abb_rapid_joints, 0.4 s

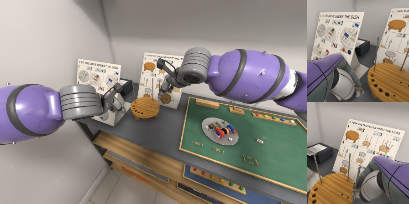R joints 118 40 -82 112 56 -72 96, 567 -32 161, 8 41 -91, 98 -19 0, 0, tips 15 39 124, 17 53 126, 6 44 67, -10 41 59. L joints 109 56 -82 133 40 -83 122, 512 129 118, 27 -41 -87, -84 -55 0, 0, tips 15 -38 124, 16 -55 125, 6 -43 74, -10 -40 66. Torso joints 386. Base. Head 0 39. Camera 186 0 426, 78 0 -63, 0 -100 0
T_ROB_R: MoveAbsJ [118.3,39.7,-82.1,112.2,55.6,-71.7,95.7], vmax, fine, tool0;
T_ROB_R: g_MoveTo 0.0;
T_ROB_R: Set_thumb [15.2,38.7,124.4];
T_ROB_R: Set_index [17.1,52.9,126.0];
T_ROB_R: Set_middle [6.5,43.8,67.0];
T_ROB_R: Set_ring [-9.9,41.3,59.4];
T_ROB_L: MoveAbsJ [108.8,56.3,-81.8,133.2,40.0,-82.6,121.5], vmax, fine, tool0;
T_ROB_L: g_MoveTo 0.0;
T_ROB_L: Set_thumb [15.0,-38.2,124.1];
T_ROB_L: Set_index [16.2,-55.4,125.1];
T_ROB_L: Set_middle [6.0,-43.4,74.2];
T_ROB_L: Set_ring [-9.9,-39.8,66.1];
Set_torso [386.0];
Set_base [0.0,0.0,0.0];
Set_head [0.0,39.0];

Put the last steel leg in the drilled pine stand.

T_ROB_R: MoveAbsJ [116.8,33.5,-82.5,108.4,59.4,-63.7,84.7], vmax, fine, tool0;
T_ROB_R: Set_thumb [16.1,47.8,121.8];
T_ROB_R: Set_index [18.0,43.7,123.0];
T_ROB_R: Set_middle [6.5,44.8,65.0];
T_ROB_R: Set_ring [-9.9,42.3,57.4];
T_ROB_L: g_MoveTo 0.2;
T_ROB_L: Set_thumb [14.9,-38.0,124.2];
T_ROB_L: Set_index [15.9,-55.5,125.1];
T_ROB_L: Set_middle [5.9,-43.7,74.0];
T_ROB_L: Set_ring [-9.9,-39.8,66.2];
